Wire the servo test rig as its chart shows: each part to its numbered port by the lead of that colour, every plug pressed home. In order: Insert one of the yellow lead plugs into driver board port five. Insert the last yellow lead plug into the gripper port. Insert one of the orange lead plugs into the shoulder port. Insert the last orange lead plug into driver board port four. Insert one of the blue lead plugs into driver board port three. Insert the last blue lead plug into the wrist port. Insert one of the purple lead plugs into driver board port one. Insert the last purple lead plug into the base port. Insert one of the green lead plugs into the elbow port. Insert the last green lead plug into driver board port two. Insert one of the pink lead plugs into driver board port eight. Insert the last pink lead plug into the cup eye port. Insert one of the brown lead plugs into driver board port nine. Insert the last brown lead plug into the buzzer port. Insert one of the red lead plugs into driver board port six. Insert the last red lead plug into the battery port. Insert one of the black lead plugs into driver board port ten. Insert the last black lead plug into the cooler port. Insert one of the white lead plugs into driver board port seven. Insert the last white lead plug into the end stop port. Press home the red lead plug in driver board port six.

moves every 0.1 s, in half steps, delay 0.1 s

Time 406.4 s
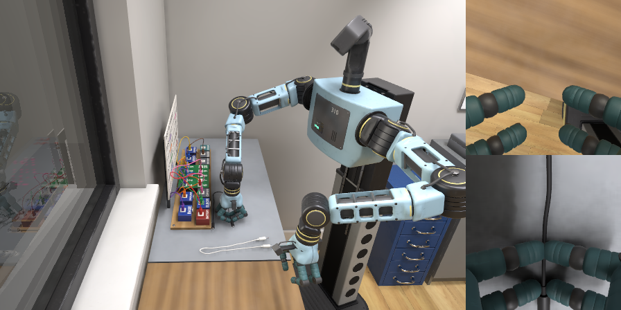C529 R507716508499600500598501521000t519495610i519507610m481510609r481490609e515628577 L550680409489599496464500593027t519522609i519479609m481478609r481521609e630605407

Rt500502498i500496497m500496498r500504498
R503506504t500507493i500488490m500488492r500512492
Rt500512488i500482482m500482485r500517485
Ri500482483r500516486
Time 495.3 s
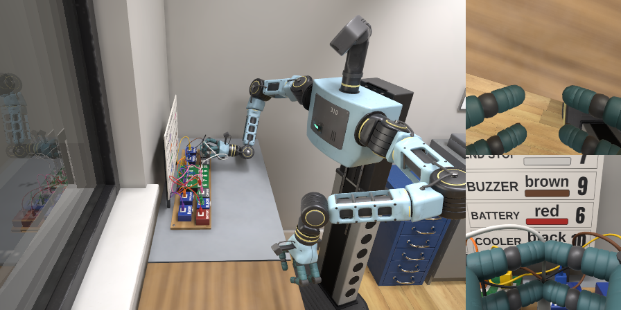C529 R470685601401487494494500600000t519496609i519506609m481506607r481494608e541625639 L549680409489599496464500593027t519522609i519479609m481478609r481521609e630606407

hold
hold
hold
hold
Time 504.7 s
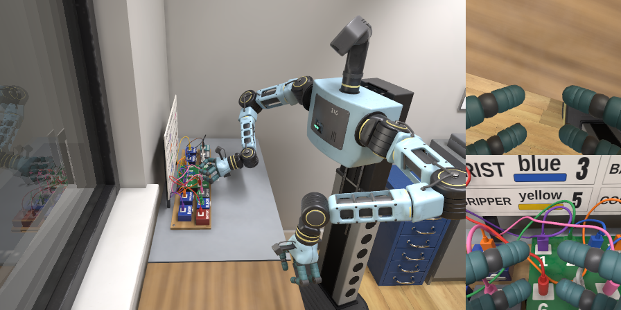C529 R473689549406534494494500600020t519482609i519518609m481518609r481482609e528635621 L550680409489599496464500593027t519522609i519479609m481478609r481521609e630606407

R482508500500500500500
R488504501
R493502501
hold
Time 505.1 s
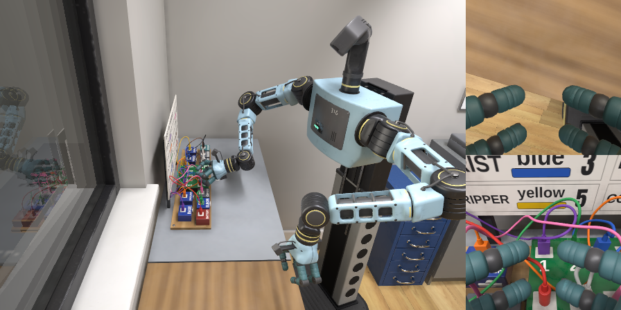C529 R469692549406534494494500600020t519482609i519518609m481518609r481482609e528636619 L550680409489599496464500593027t519522609i519479609m481478609r481521609e630606407

hold
Ri500500501
hold
Rt500505500i500495501m500495501r500505501
Ri500495500
Rt500505499i500495499m500495500r500505500
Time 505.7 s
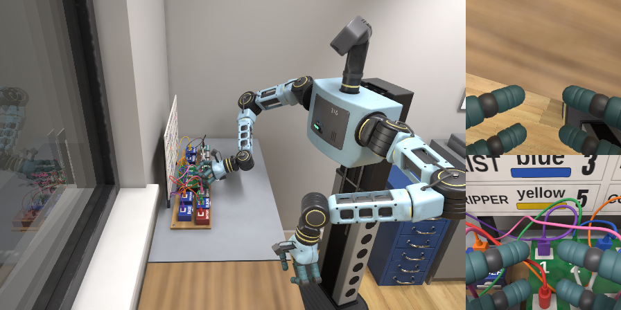C529 R469692549406534494494500600015t519485609i519516610m481516609r481484609e527636619 L550680409489599496464500593027t519522609i519479609m481478609r481521609e630606407

Rt500505500i500495500m500495500r500505500
Rt500505500i500495500m500495500r500505500
Rt500505500i500495500m500495500r500505500
Rt500505500i500495500m500495500r500505500
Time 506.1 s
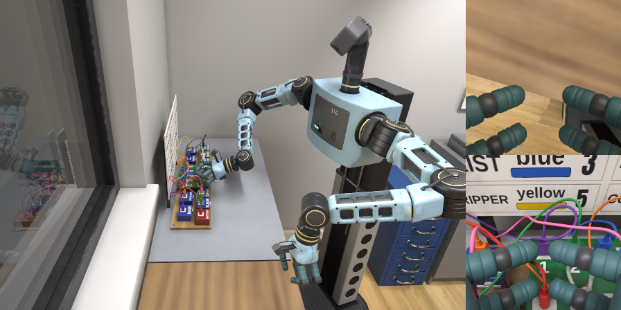C529 R469692549406534494494500600005t519490609i519511609m481511609r481489609e527636619 L550680409489599496464500593027t519522609i519479609m481478609r481521609e630606407

Rt500505500i500495500m500499500r500505500
Rt500505500i500495500r500500499
Rt500505499i500495499m500501499
Rt500505499i500494499m500500499r500499499
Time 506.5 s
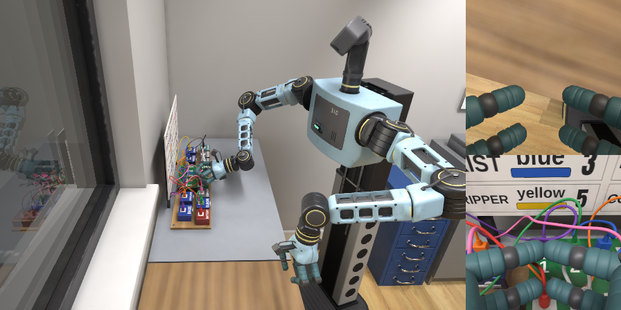C529 R469692549406534494494500600000t519495610i519507610m481510610r481492610e527636619 L550680409489599496464500593027t519522609i519479609m481478609r481521609e630606407

Rt500502498i500497498m500499499r500501499
Rt500505496i500492494m500493496r500507496
Rt500509491i500485487m500487490r500513490
Rt500513487i500480480m500482484r500518484
R502502501t500514487i500480479m500482483r500518483
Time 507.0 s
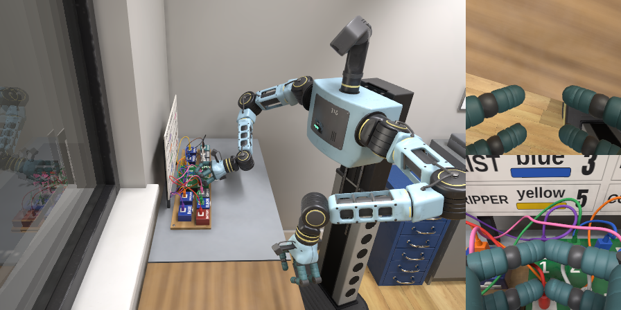C529 R469692549406534494494500600000t519496610i519506611m481508609r481493608e527636619 L550680409489599496464500593027t519522609i519479609m481478609r481521609e630606407

R501506503t500511490i500482483m500485487r500515487
R501512503t500509492i500485486m500488490r500511490
R501514503t500508494i500487489m500491493r500509493
R501518503t500506496i500490492m500493496r500506496
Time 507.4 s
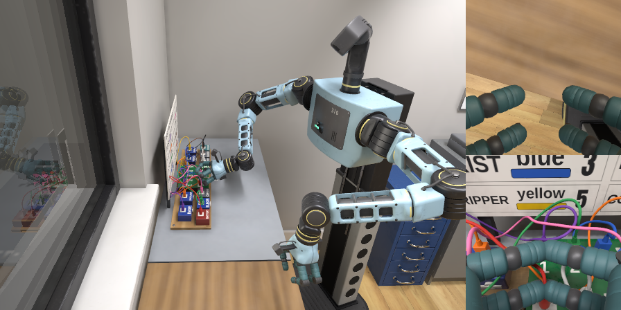C529 R469692549406534494494500600000t519496609i519506610m481506607r481495607e527636619 L550680409489599496464500593027t519522609i519479609m481478609r481521609e630606407

R499520502t500504497i500493495m500496498r500503498
R499522502t500503498i500494496m500497499r500502499
R496520503t500504498
R498520504t500504497i500493495m500496498r500504498
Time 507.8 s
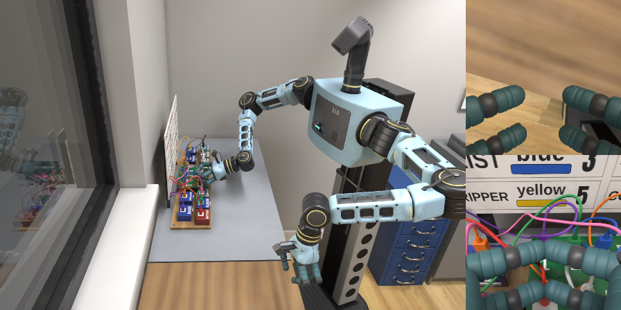C529 R469693549406534494494500600000t519496609i519506610m481508608r481494607e528637618 L550680409489599496464500593027t519522609i519479609m481478609r481521609e630606407

Rt500505496m500495498
Ri500492494r500505498
Rt500506496i500491493m500494497r500505497
Rt500506496m500493497r500506497
Ri500490492m500493496
R499516502t500503497i500493494m500495498r500504498
R499510502t500494499i500503497m500504500r500495500
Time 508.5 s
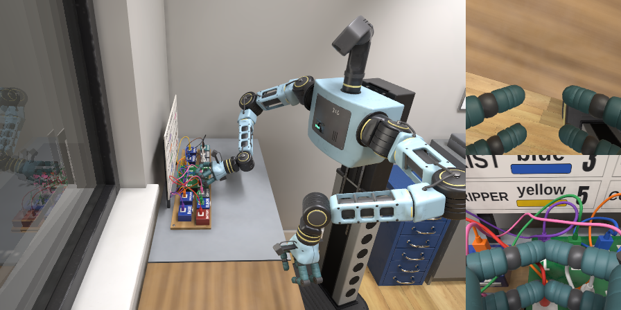C529 R469693549406534494494500600000t519496609i519506610m481508607r481494607e527637618 L550680409488599496464500593027t519522609i519479609m481478609r481521609e630606407

R501506503t500485500i500514499m500513502r500486502
R503502504t500483500i500516499m500515502r500483502
R511498505i500517500m500517503r500486502
R522490504i500512500m500509502r500493501
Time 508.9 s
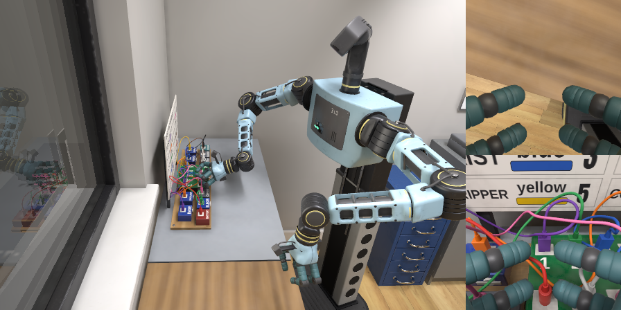C529 R469693549407535494494500600021t519481609i519518609m481518608r481481609e528637619 L549680409489599496464500593027t519522609i519479609m481478609r481521609e630606407

R545484504i500509500
R564478506t500499500m500500501
R581472508i500501500m500499500
R590468506i500499500
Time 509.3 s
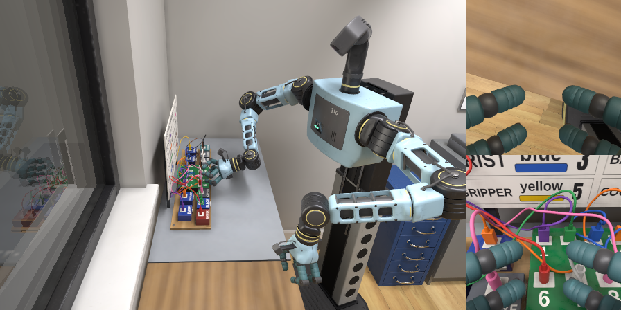C529 R478690550406535494494500600031t519477609i519525609m481524609r481477609e529636621 L550680409489599496464500593027t519522609i519479609m481478609r481521609e630606407

R590464502500494496500
R588462494503482486500
R572466488503478479500i500499500
R553474488504478478500
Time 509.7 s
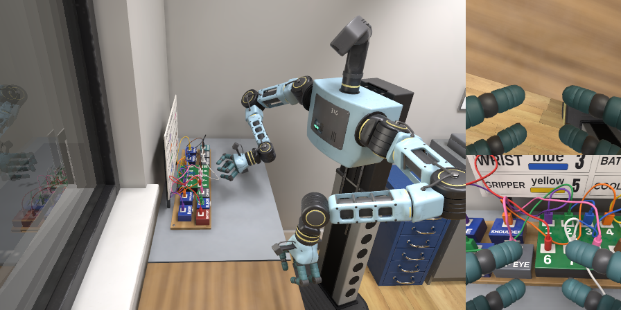C529 R494684549409540488487500599031t519477609i519524609m481523609r481477609e531635625 L550680409489599496464500593027t519522609i519479609m481478609r481521609e630606407

R531484491502486481500
R513492495501492489500
hold
hold
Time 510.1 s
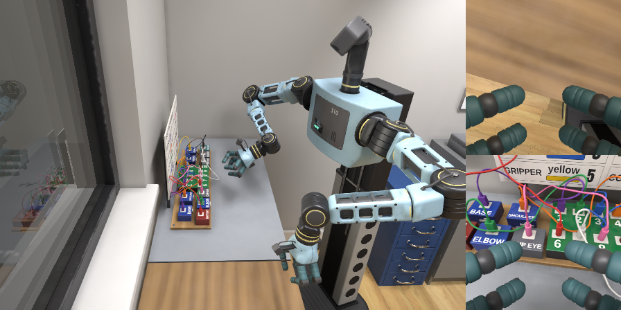C529 R499682547415549482479500598030t519477609i519523609m481523609r481477609e533631629 L550680409489599496464500593027t519522609i519479609m481478609r481521609e630606407

hold
hold
hold
R502500501
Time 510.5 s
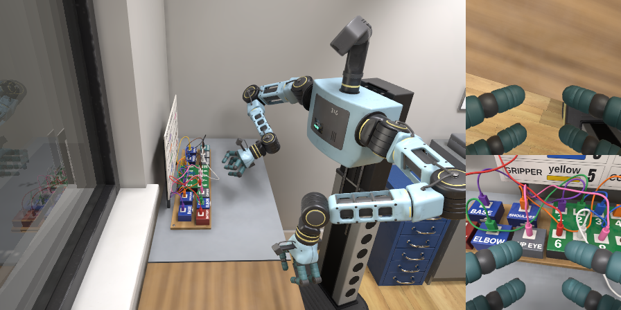C529 R499682547415549482479500598030t519477609i519523609m481523609r481477609e533631629 L550680409489599496464500593027t519522609i519479609m481478609r481521609e630606407

hold
hold
hold
hold
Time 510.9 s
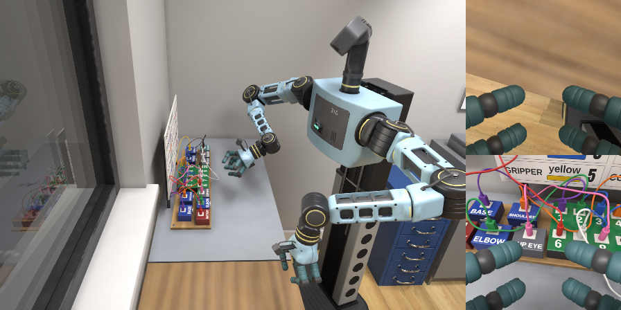C529 R499682547415549482479500598030t519477609i519523609m481523609r481477609e533631629 L550680409489599496464500593027t519522609i519479609m481478609r481521609e630606407

done
